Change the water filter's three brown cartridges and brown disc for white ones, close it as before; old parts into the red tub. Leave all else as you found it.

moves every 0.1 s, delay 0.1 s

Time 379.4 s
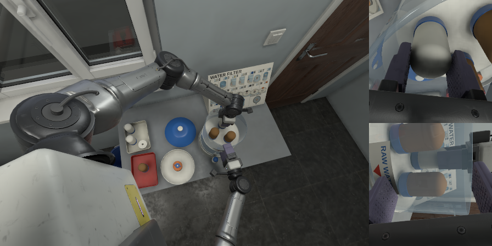C569 R550698293477517596496402517094e523657183 L554701331501600500491500400047e484614344 E560569

hold
hold
L500499499
L500495499
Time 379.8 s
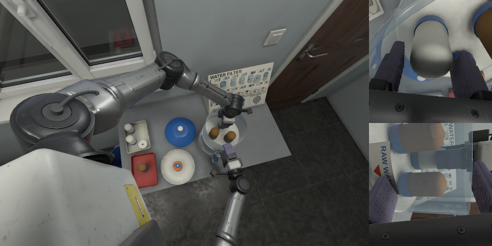C569 R550698293477517596496402517094e523657183 L554701331500600500489500401060e484614344 E560569

L500489499500501500500
L500481500500503500500
L500476497500504500500
L505479484500505500500
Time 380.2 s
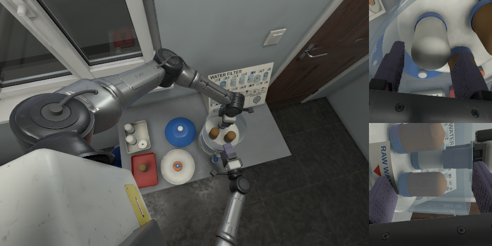C569 R550698293477517596496402517094e523657183 L554696331500600500486500401060e483612346 E560569

L510487470500506500500
L513495460500506501500
L512500461500506501500
L510502468500504500500
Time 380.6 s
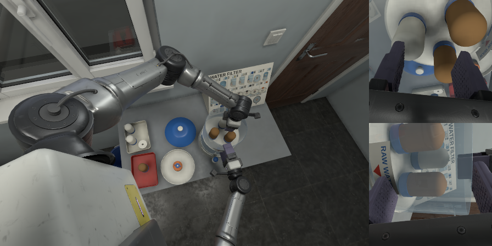C569 R550698293477517596496402517094e523657183 L557690320500600500478500402060e487611344 E560569

L507502478500503500500
L503501489
hold
hold
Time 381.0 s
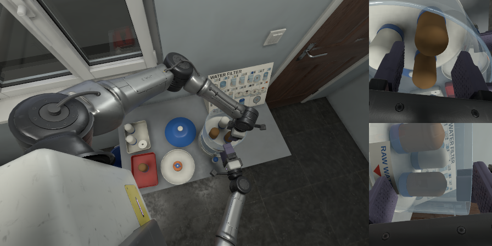C569 R550698293477518596496402517094e523657183 L561691310500600500474500404060e492612340 E560569

L500500499
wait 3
L501501500
hold
hold
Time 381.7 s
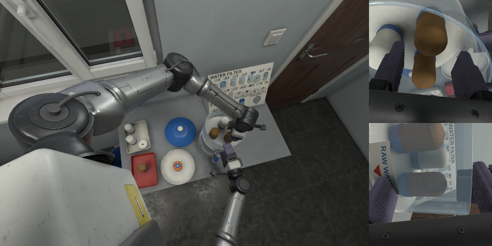C569 R550698293477517596496402517094e523657183 L561691310500600500474500404060e492612340 E560569

hold
L499510499500504500500
L499521499500508500500
L499526498500507500500e505507491
